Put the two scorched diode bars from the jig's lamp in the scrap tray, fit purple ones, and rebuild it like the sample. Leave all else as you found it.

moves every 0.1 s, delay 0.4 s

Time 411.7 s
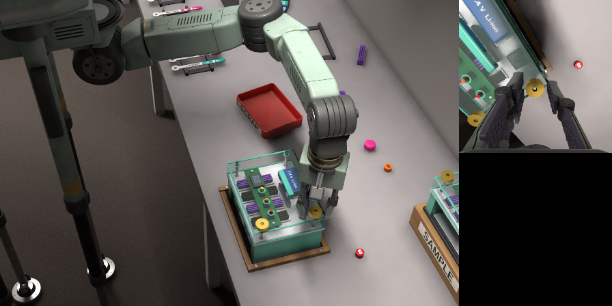C547 R541752451500600500593500463033e517706537

R500500500500554500500
R499500500500555500500e499494501
R499500500500553500500
R500499500500554500500
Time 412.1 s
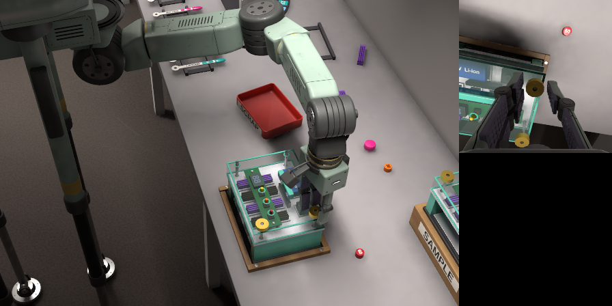C547 R541752451500600500537500407033e517708537

R500501500500542500500
R500501500500520500500
hold
hold
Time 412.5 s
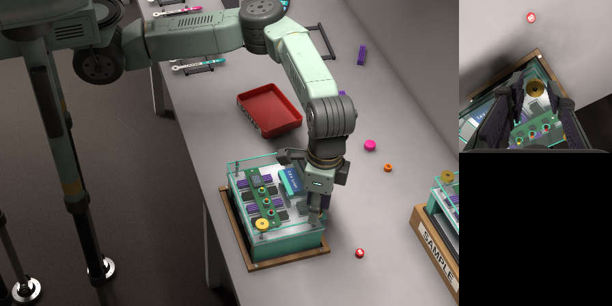C547 R540752451500600500460500409033e517707537

R500500500500500500484
hold
hold
hold
